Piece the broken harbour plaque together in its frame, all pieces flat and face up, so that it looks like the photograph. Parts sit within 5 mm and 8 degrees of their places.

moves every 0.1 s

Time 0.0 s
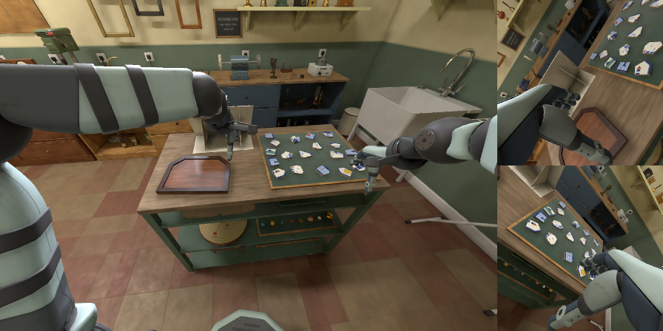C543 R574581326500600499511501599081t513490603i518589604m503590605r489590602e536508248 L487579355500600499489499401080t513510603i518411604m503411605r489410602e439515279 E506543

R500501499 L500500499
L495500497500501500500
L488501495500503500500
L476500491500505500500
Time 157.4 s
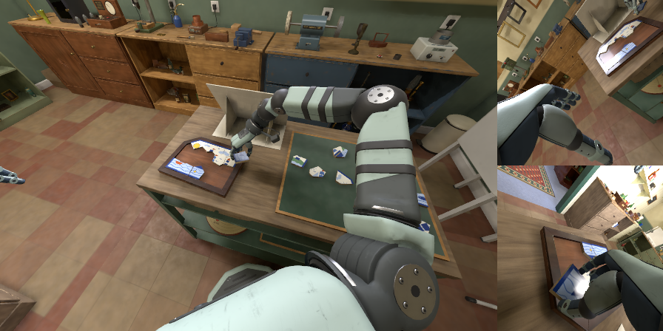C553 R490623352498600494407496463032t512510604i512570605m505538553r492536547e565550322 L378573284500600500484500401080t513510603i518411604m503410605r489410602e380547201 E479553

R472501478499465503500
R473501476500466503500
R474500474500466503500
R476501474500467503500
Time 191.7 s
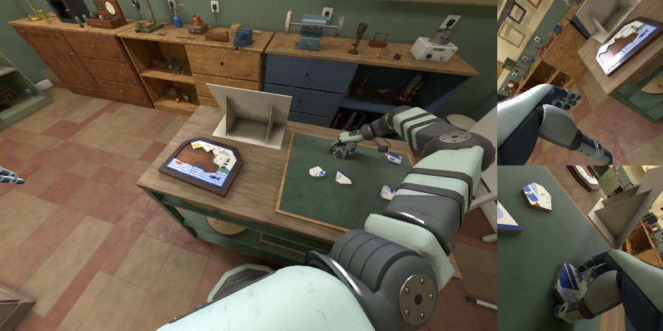C553 R600636371501600499408501538042t513502605i513577605m505537562r492534556e602563303 L378573284500600500484500401080t513510603i518411604m503410605r489410602e380547202 E479553

Ri500494500
Rt500504500i500496500
Rt500503500i500495500
Rt500503500i500495500
Rt500499500i500498500
Rt500504500i500495500m500500499r500500499
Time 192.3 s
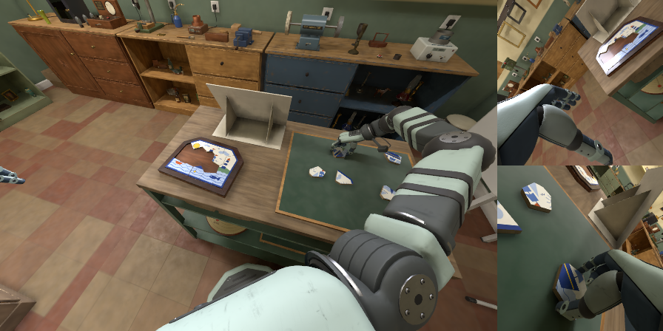C553 R600636371501600499408501538035t513506605i513571605m505537562r492534556e602563303 L378573284500600500484500401080t513510603i518411604m503410605r489410602e380547202 E479553

Rt500510500i500491500m500500497r500500497
Rt500512499i500489499
Rt501513499i501488499m500500497
Rm500500497r500500498
Rr500500498
Rm500500497r500500498
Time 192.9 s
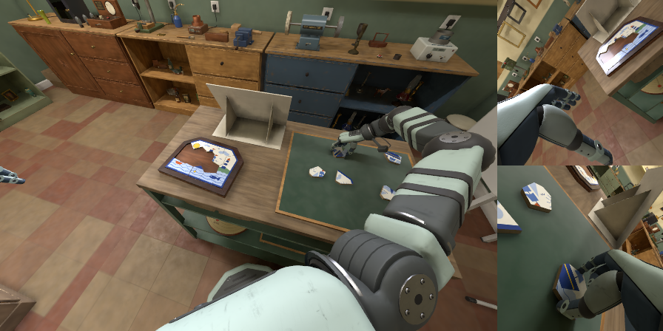C553 R600636371501600499408501538033t513508605i513570605m505537557r492534551e602563303 L378573284500600500484500401080t513510603i518411604m503410605r489410602e380547202 E479553

hold
R500499499t500512499m500500498r500500498
R500493499500501500500m500500498
R498485499
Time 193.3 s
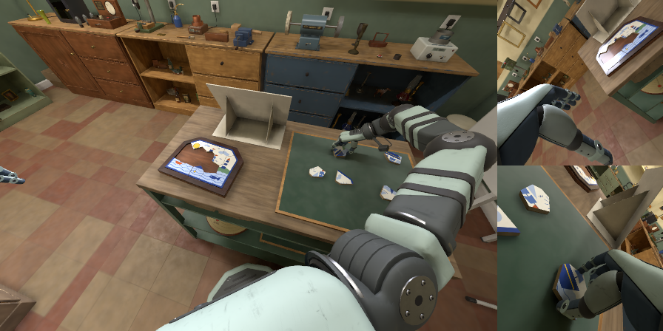C553 R600634371501600499408501539033t513508605i513570605m505537554r492534549e602562302 L378573284500600500484500401080t513510603i518411604m503410605r489410602e380547201 E479553

R490475500500502500500m500501498r500501498
R480470501500504500500
R462478503499508500500
R445489503498511500500
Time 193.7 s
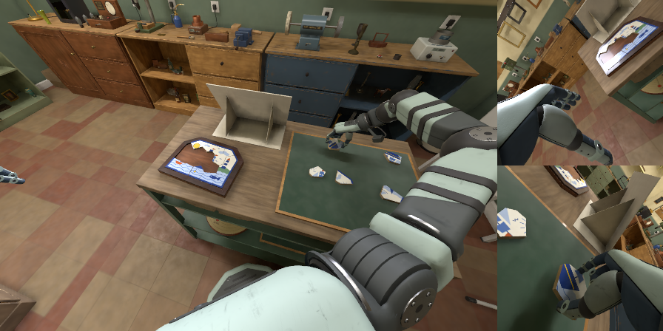C553 R587624372501600498412502547033t512508605i513570605m505538553r492535548e604557299 L378573284500600500484500401080t513510603i518411604m503410605r489410602e380547202 E479553

R438496501498513500500t501512499r500501499e506506494
R437499499498514500500
R437500497498514500500
R436499495499513499500
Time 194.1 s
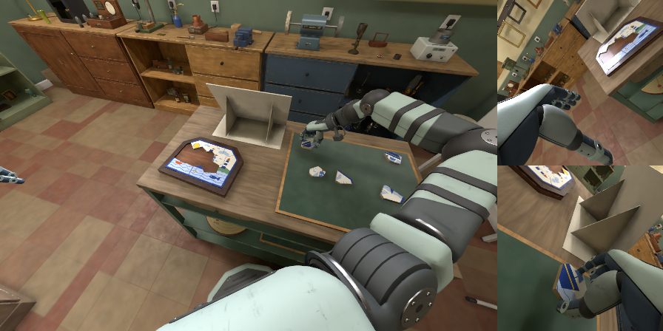C553 R559623372501600495423504564033t513508605i513570605m505538553r492536547e604557298 L378573284500600500484500401080t513510603i518411604m503410605r489410602e380546202 E479553

R437499492499513499500
R437499490498514500500
R438500489498514500500
R438501488498514499500
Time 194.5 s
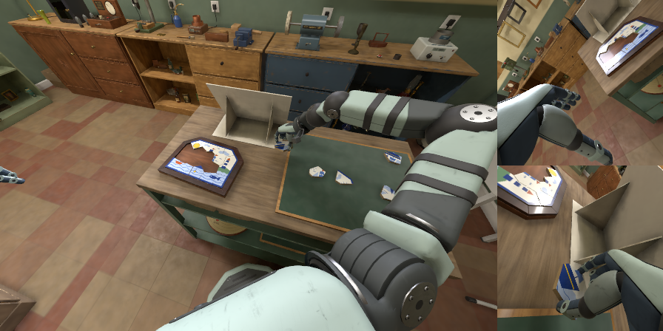C553 R535623369502600492436507577033t513508605i513570605m505538553r492536547e595550306 L378573284500600500484500401080t513510603i518411604m503410605r489410602e380546202 E479553

R438500487498514499500e457482525
R438500486499514499500
R438500486499514499500
R438499485498514499500
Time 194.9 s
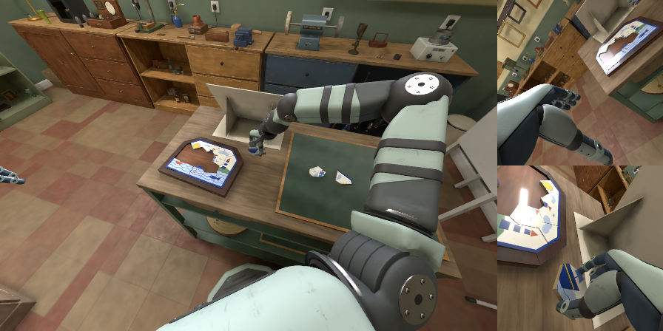C553 R507624363502599490454510588033t513508605i513570605m505538553r492536547e572542316 L378573284500600500484500401080t513510603i518411604m503410605r489410602e380547201 E479553

R439499484498514499500
R439500483499514499500e431494506
R439501483499514499500e430500501
R441501484498513499500e431503495
